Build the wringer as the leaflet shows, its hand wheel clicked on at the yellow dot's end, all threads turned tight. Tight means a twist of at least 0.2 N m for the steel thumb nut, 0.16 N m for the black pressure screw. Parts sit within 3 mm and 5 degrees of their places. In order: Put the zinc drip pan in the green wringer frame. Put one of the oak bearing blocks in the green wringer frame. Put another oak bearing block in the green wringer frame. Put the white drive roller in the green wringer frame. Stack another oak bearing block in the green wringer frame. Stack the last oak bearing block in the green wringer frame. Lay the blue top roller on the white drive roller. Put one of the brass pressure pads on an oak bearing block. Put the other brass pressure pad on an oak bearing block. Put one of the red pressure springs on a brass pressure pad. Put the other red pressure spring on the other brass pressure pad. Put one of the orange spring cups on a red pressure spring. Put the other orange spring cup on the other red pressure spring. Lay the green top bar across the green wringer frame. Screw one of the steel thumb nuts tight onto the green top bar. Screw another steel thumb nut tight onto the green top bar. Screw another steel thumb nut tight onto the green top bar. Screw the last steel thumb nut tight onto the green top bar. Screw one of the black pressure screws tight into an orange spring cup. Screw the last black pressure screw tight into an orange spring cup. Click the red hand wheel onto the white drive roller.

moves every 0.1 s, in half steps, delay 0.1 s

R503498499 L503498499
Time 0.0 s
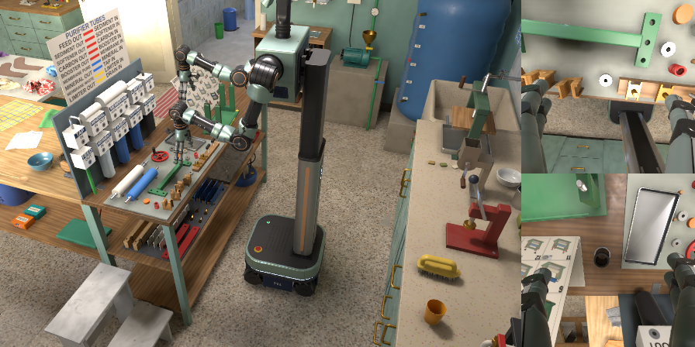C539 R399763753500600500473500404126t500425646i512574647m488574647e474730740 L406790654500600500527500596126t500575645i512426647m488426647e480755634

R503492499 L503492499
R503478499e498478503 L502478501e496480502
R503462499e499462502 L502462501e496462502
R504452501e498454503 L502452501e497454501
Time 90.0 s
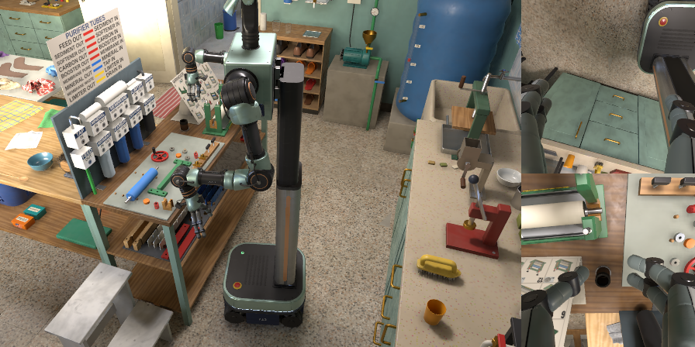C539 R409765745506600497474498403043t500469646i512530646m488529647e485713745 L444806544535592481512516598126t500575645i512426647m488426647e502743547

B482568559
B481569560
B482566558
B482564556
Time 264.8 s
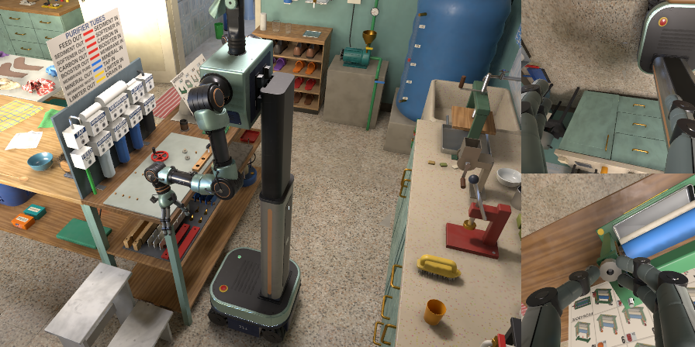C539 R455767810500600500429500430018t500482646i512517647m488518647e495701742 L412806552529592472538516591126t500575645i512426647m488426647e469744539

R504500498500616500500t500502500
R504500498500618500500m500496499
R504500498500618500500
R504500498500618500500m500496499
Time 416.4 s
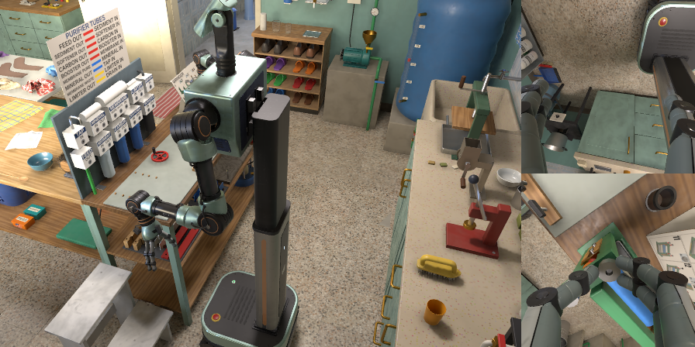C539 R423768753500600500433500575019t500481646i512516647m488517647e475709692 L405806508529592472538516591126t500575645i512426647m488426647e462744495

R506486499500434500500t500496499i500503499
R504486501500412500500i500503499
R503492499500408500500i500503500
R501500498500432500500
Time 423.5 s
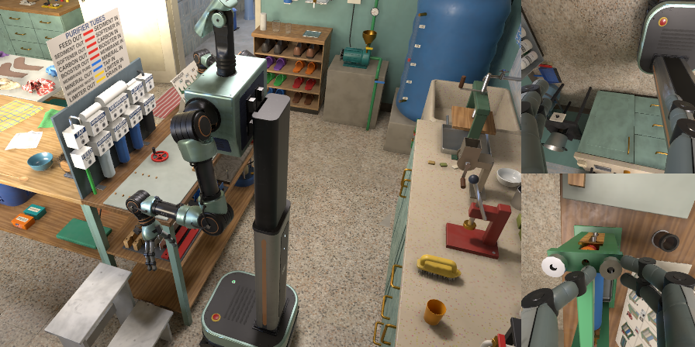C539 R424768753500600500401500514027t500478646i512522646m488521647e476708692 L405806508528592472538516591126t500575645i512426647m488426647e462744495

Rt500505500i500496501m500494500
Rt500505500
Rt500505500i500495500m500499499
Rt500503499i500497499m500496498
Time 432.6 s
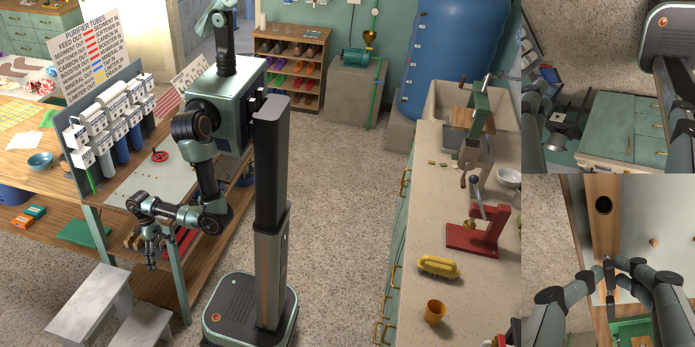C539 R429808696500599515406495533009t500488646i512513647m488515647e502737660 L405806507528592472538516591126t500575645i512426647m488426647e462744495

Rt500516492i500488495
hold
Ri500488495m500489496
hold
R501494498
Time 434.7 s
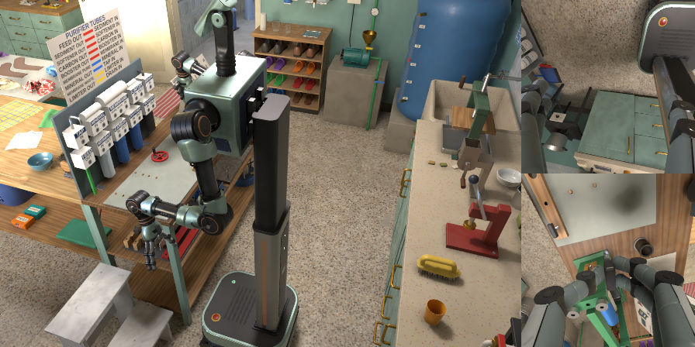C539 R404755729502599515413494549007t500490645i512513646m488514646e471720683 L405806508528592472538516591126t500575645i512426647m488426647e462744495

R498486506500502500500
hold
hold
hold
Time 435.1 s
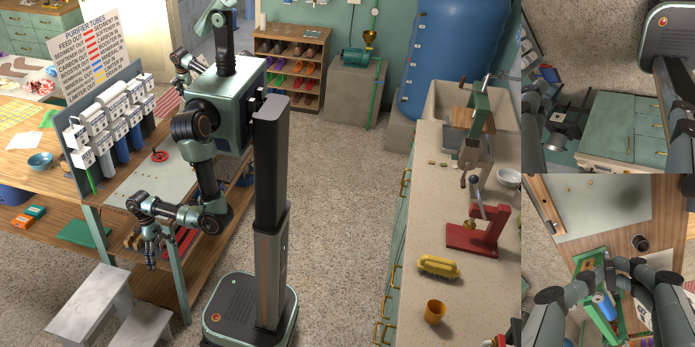C539 R403753730502599515414495550007t500490645i512513646m488514646e468717684 L405806508528592472538516591126t500575645i512426647m488426647e462744495

hold
B499494500
B498484500
R504498501 B496473500
B495463500
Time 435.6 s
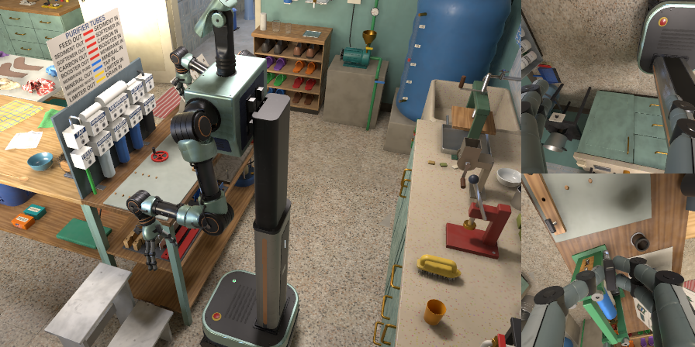C539 R403752732503599516414494550007t500490645i512513646m488514646e469717686 L406806509529592473538515591126t500575645i512426647m488426647e464744497

B493453500
B492444500
B491440500
B491434499
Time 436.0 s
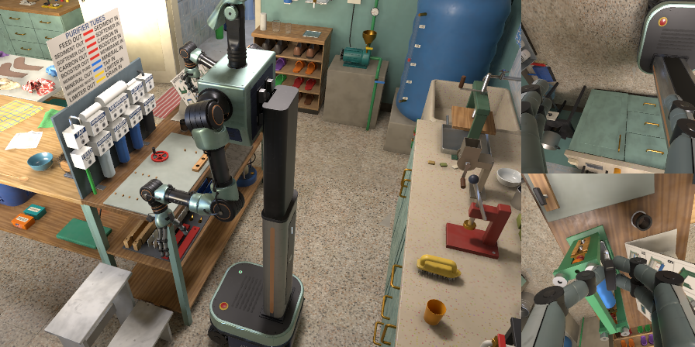C539 R413753750502599515414495550007t500490645i512513646m488514646e478717703 L416805527529592472538516591126t500575645i512426647m488426647e473744514

Rt500514494i500487495m500488495 B491435500
B491436500
B491438500
B492442500
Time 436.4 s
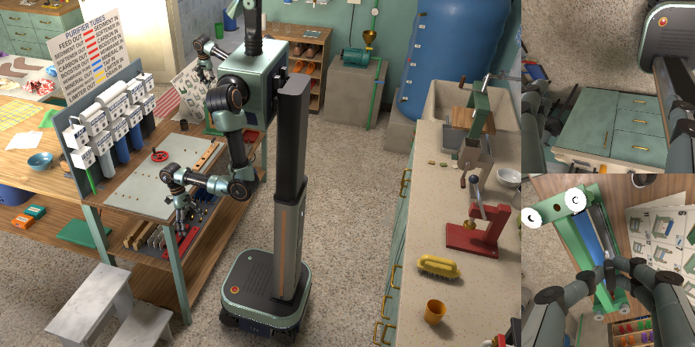C539 R426753775503599515414495550007t500489645i512512646m488514646e492717729 L428806553529592472538516591126t500575645i512426647m488426647e486744540

B492447500
B493455500
B495465500
B497475500
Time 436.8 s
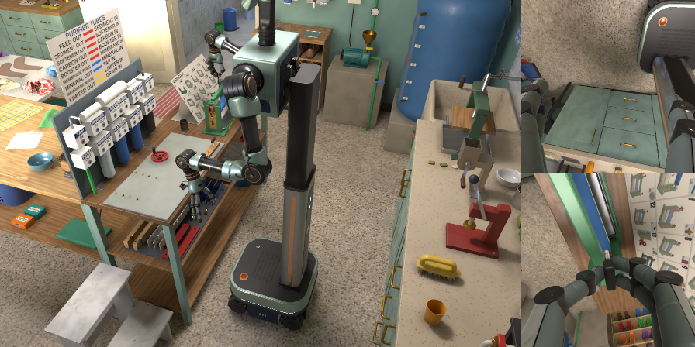C539 R438753797502599515414495550007t500489645i512512646m488514646e502717749 L440805574528592472538516591126t500575645i512426647m488426647e497744561

B498486500
hold
hold
hold
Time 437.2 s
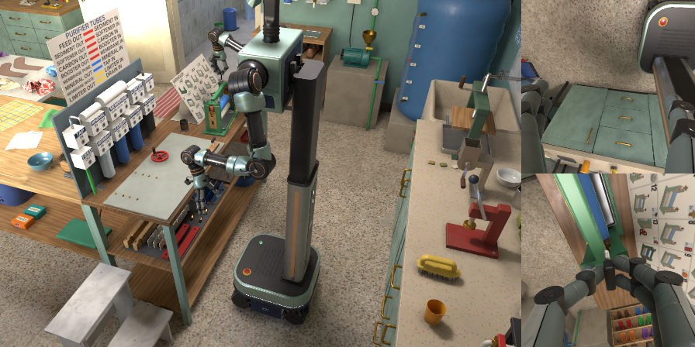C539 R441753803502599515414494550007t500489645i512512646m488514646e506718756 L443805580528592472538516591126t500575645i512426647m488426647e500743567

hold
hold
R511492512500502500500
R519486522500504500500
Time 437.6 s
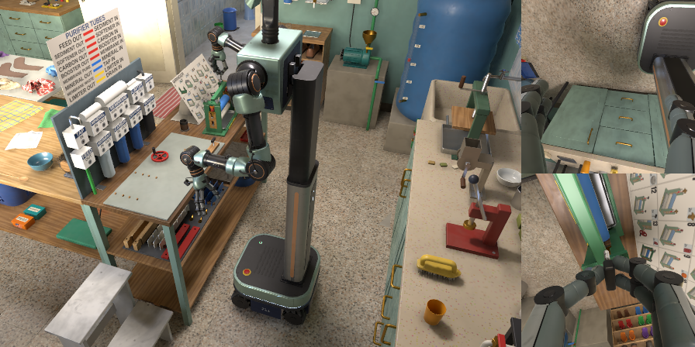C539 R441753802502599515414494550007t500489645i512512646m488514646e506717756 L443806579528592472538516591126t500575645i512426647m488426647e500744567

R524492528500506500500
R526506529500508500500 L501500496
R522512524500506500500
R513510513
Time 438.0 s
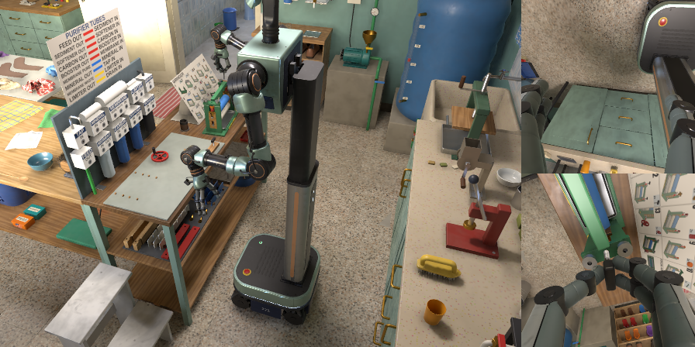C539 R445752808503599515416495554007t500489645i512512646m488514646e508715759 L443806580528592472538516591126t500575645i512426647m488426647e500744567

R507504504502502501500
hold
hold
hold
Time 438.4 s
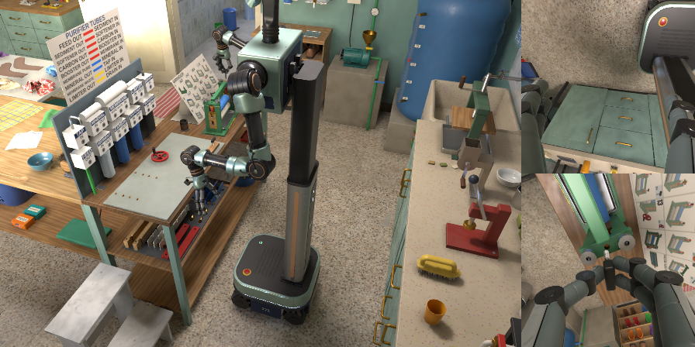C539 R447754811503599515417494556007t500489645i512512646m488514646e510714759 L443806580528592472538516591126t500575645i512426647m488426647e500744567

hold
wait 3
R501504496504502498500
R499510494509504497500
R497516493512506496500
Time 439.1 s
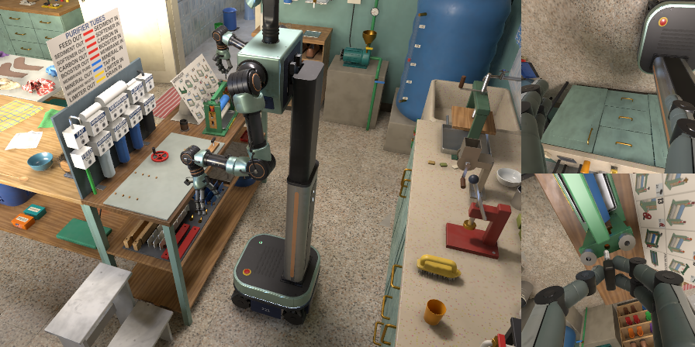C539 R447755810504598517417494556007t500489645i512512646m488514646e510715759 L443806580528592472538516591126t500575645i512426647m488426647e500744567

R497520493513508494500
R499520494
R501520496504502498500
R501518498
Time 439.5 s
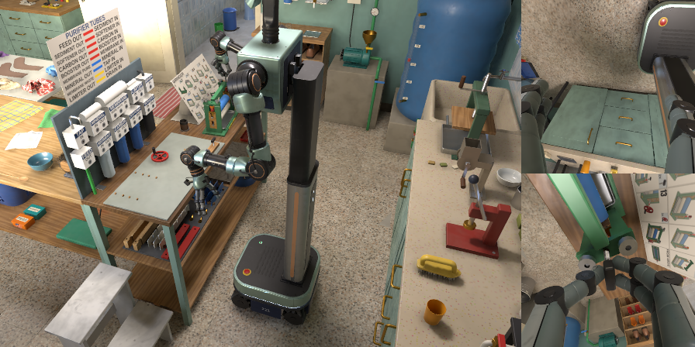C539 R446760810508597524420492559007t500489645i512512646m488514646e508719755 L443806580528592472538516591126t500575645i512426647m488426647e500744567

R501514498
R502506497
hold
hold
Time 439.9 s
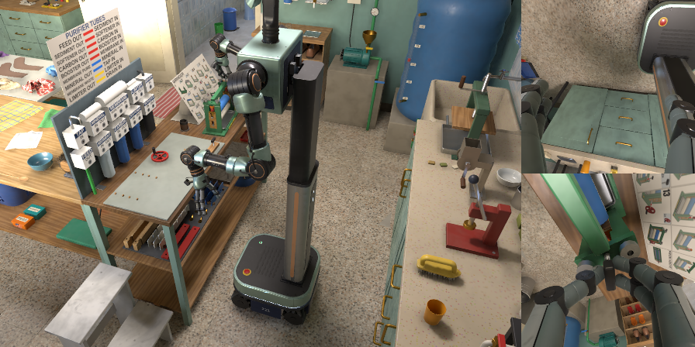C539 R446762810508597524420492559007t500489645i512512646m488514646e507720754 L443806580528592472538516591126t500575645i512426647m488426647e500744567

R503500499t500511495i500490496m500491496
Rt500504499i500497499m500497499
Rt500499500i500501500m500501500
Rt500498500i500502500m500502500
Rt500497500i500503500m500503500
Rt500496500i500504500m500504500
Rt500485500i500512500m500512500
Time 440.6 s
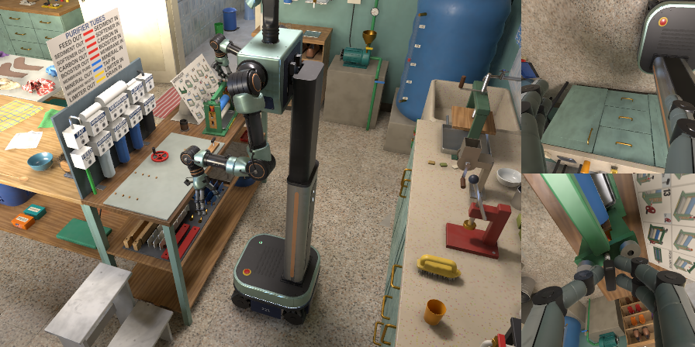C539 R446762810509597524420492559011t500487646i512515646m488516646e507720754 L443806580528592472538516591126t500575645i512426647m488426647e500744567

R502496497t500487500i500510500m500509501
hold
hold
R498496499499500502500
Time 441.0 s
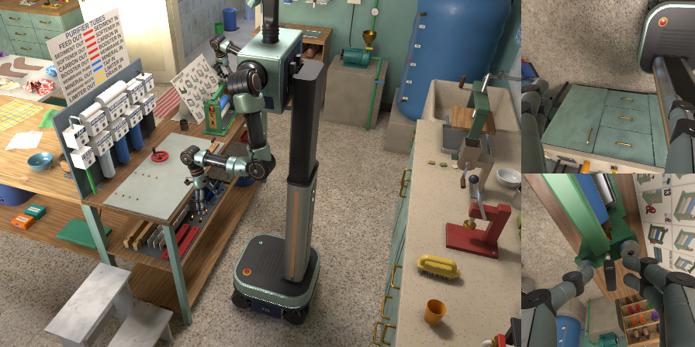C539 R446763810509597524420492559034t500474646i512525646m488525647e508720754 L443806580528592472538516591126t500575645i512426647m488426647e500744567

R486496500491498503500
R470494502482494505500
R464494503478490507500
R465496506478484507500
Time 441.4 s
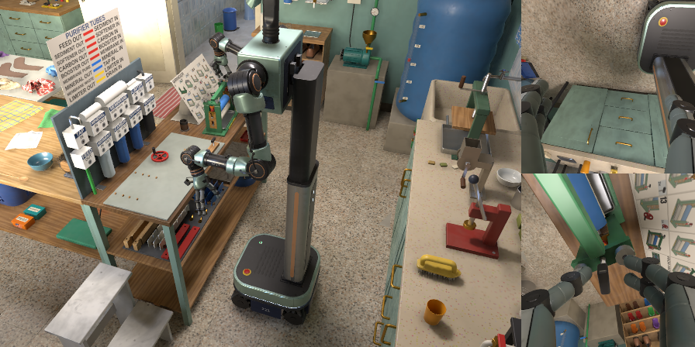C539 R443762810506598518419495558036t500473646i512526646m488526647e503717755 L443806580528592472538516591126t500575645i512426647m488426647e500744567

R471498514479478506500
R478496522481474507500t500503499
R491496528488476504500t500505499
R503498531496478502500
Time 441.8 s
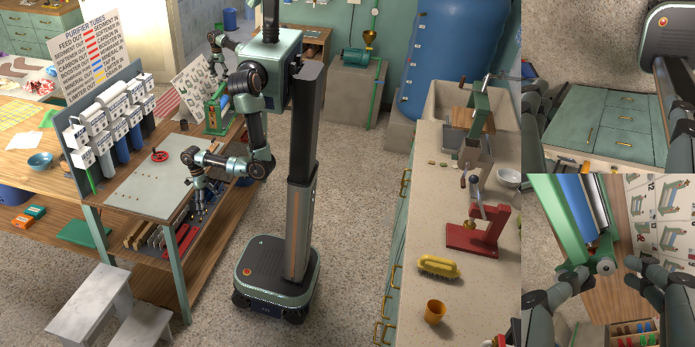C539 R436762812500600502411500546039t500469646i512526646m488526647e494709757 L443806579528592472538516591126t500575645i512426647m488426647e500744567

R520498528502480501500t500504499
R534500521503482499500
R540500508501482498500
R540500493500482500500t500496501
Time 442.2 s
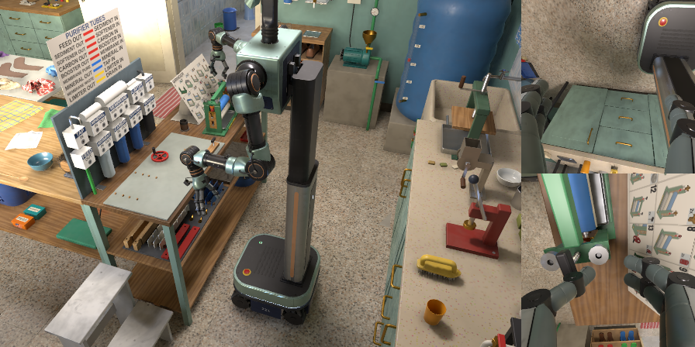C539 R438762818499600500405499532031t500478644i512526646m488526647e493705759 L442806580529592472538516591126t500575645i512426647m488426647e500743567

R534500477500482500500
R527500467501482498500t500494502
R511498459500482500500t500495502
R499496458500482500500t500495501
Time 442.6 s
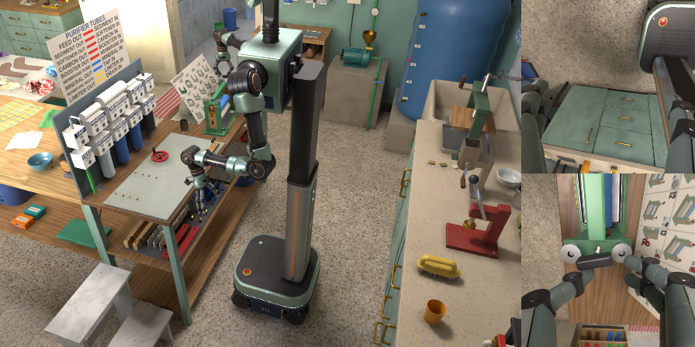C539 R444762815500600500402500519033t500475645i512526646m488526647e502710760 L443805580528592472538516591126t500575645i512426647m488426647e500743567

R487496462500482500500
R475498469500482500500t500499500
R469498482500482500500t500501500
R467498495500482500500t500503500
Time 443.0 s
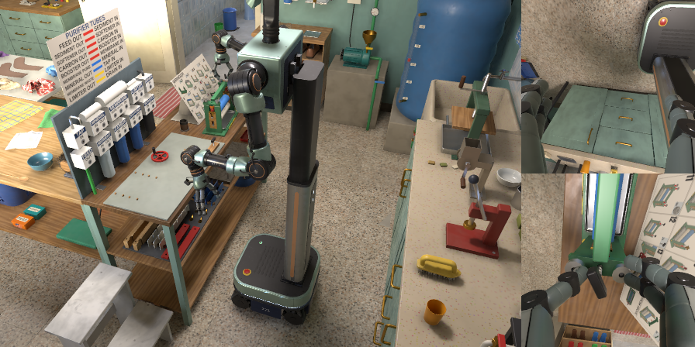C539 R442762808500600500400500505040t500469646i512526646m488526647e503714758 L443806580528592472538516591126t500575645i512426647m488426647e500744567

R472498510500484500500t500505499
R477496521500482500500t500506499
R488496528502482501500t500507499
R503498536503482502500t500506499
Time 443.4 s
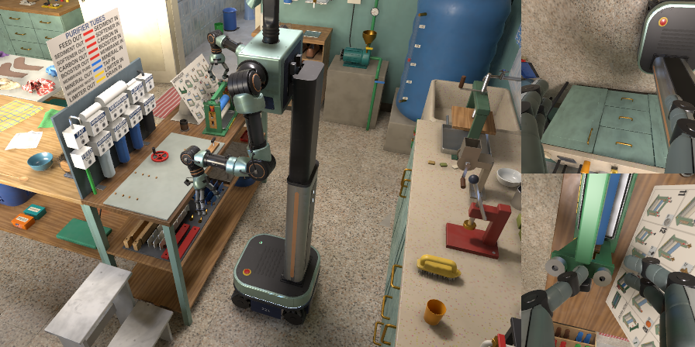C539 R436762808500600499400500492039t500470646i512526646m488526647e495711756 L443806579528592472538516591126t500575645i512426647m488426647e500744567

R521502533502482501500
R534500525500482500500t500499500
R542498509500482500500t500496501
R542498494500482500500t500495501
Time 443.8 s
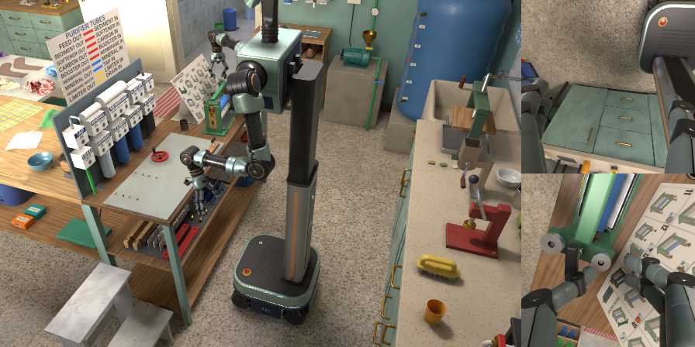C539 R437762814499600500402499479030t500478644i512526646m488526647e495708758 L442806580529592472538516591126t500575645i512426647m488426647e500744567

R537498481501482498500t500494501
R529498471500482500500t500494501
R517498461500482500500
R503498459500482500500t500497500
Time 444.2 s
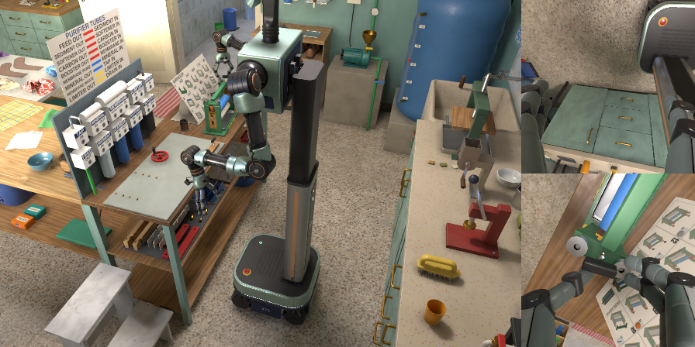C539 R444763811500600500406500466035t500473645i512526646m488526647e504713759 L443806580528592472538516591126t500575645i512426647m488426647e500743567

R488498463500482500500
R478498471500484500500t500501500
R471496483500482500500t500503500
R468496493500482500500t500505500
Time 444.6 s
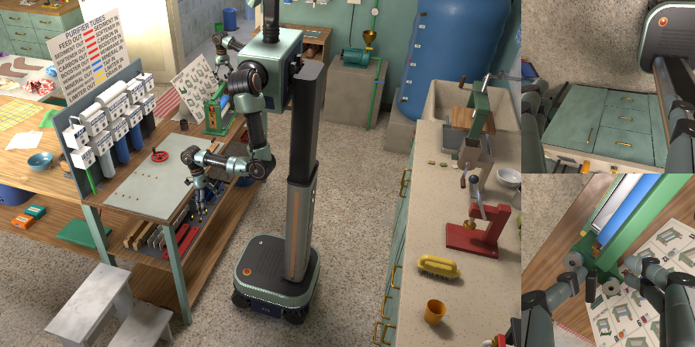C539 R443763804500600500411500454041t500468646i512526646m488526647e506716757 L443806580528592472538516591126t500575645i512426647m488426647e500744567

R473496508500482500500t500506499
R478498519502482501500t500507499
R486498532502482501500t500505499
R503500536500482500500
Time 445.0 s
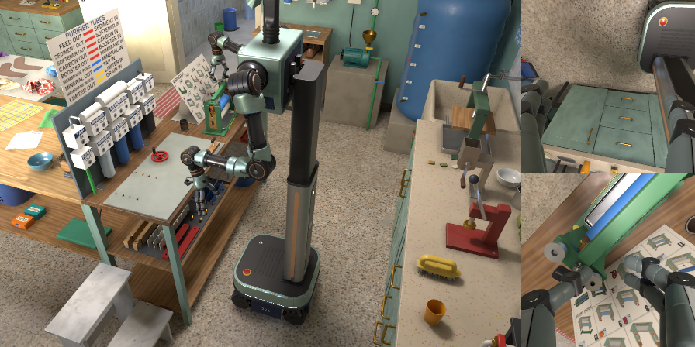C539 R437762804500600500418500442034t500475645i512526646m488526647e499714756 L443806579528592472538516591126t500575645i512426647m488426647e500744567

R519500532502482501500t500498500
R533498527502482501500t500496501
R541498511500482500500t500495501
R544498498500482500500t500494501
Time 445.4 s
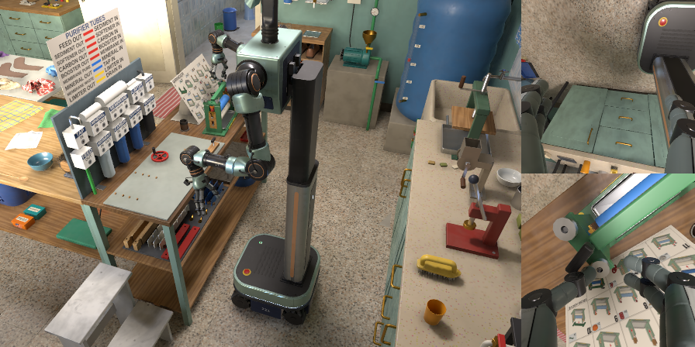C539 R438763811500600500427500432031t500478644i512526646m488526647e498712758 L442806580529592472538516591126t500575645i512426647m488426647e500744567

R539498485500482500500t500494501
R532498473500482500500
R521498466500482500500
R507498461500482500500
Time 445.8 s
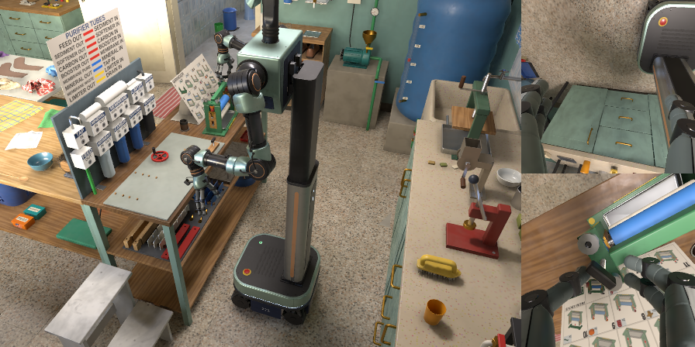C539 R446763809500600500437500422038t500470646i512526646m488526647e508714759 L443806580528592472538516591126t500575645i512426647m488426647e500743567

R493496464500484500500t500502500
R481496471500484500500t500503500
R474496481500482500500t500505500
R469498492499482502500t500506499
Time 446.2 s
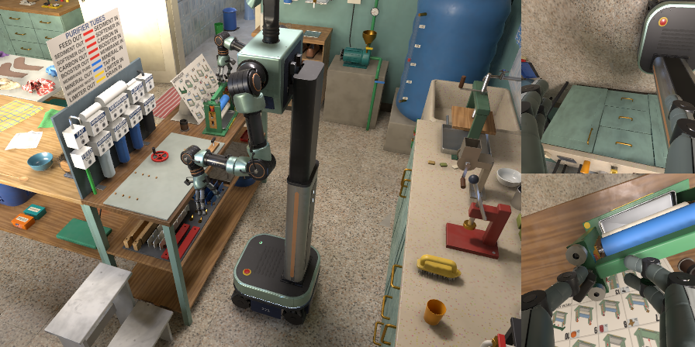C539 R446763802500600501448500415041t500468646i512526646m488526647e511717758 L443806580528592472538516591126t500575645i512426647m488426647e500744567

R469498506499482502500t500506499
R472496520502480501500t500504499
R486498532500480500500
R500502536500482500500t500497501
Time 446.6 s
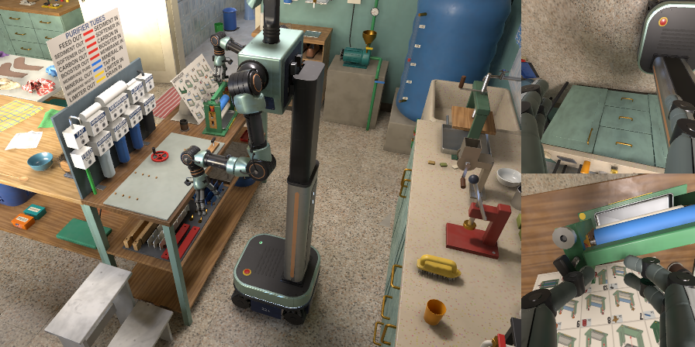C539 R440763802500600500460500408032t500477645i512526646m488526647e503716756 L443806579528592472538516591126t500575645i512426647m488426647e500744567

R518500534502482501500t500496501
R533498527502482501500t500495501
R542498513500482500500t500495501
R542498502500482500500t500495501
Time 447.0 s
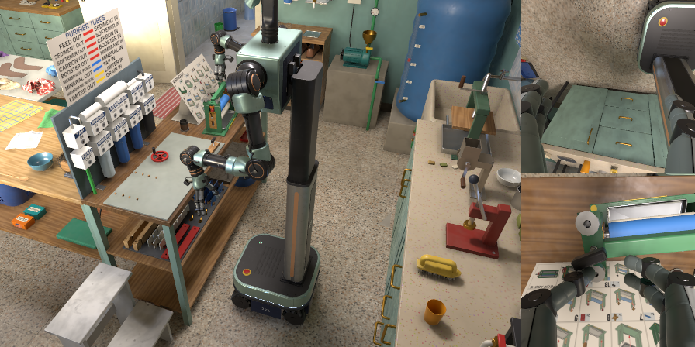C539 R442763809499600500473500404033t500476645i512526646m488526647e503714758 L442806580529592472538516591126t500575645i512426647m488426647e500744567

R539498488500482500500t500496501
R529498481500484500500t500499500i500496500m500495500
R512496496500490500500i500495500
R493496517m500495500
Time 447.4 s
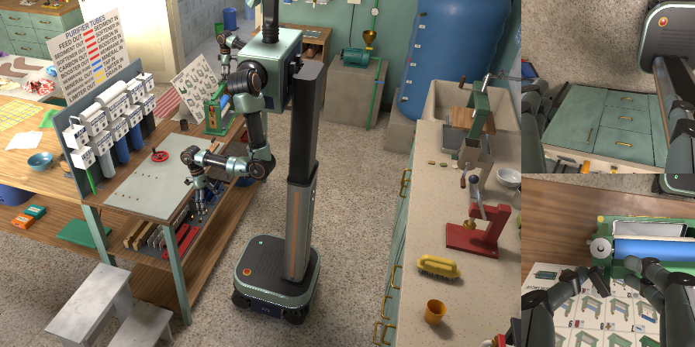C539 R449763808499600500486500401038t500470646i512525646m488525647e513714760 L443806580528592472538516591126t500575645i512426647m488426647e500744567

R482496519t500505499i500499500m500498499
R482498512t500512497i500495498m500493498
Rt500504500i500499500m500499500
Rt500504500
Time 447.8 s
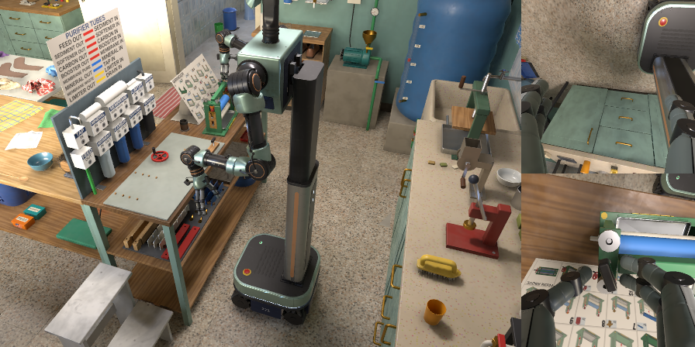C539 R447763812499600500487499401028t500475645i512521646m488520646e507713760 L443806580529592472538516591126t500575645i512426647m488426647e500744567

Rt500504499i500497499m500497499
R504496498t500511496i500490497m500490497
Rt500516494i500486496m500486495
Rt500501502i500499502m500502501
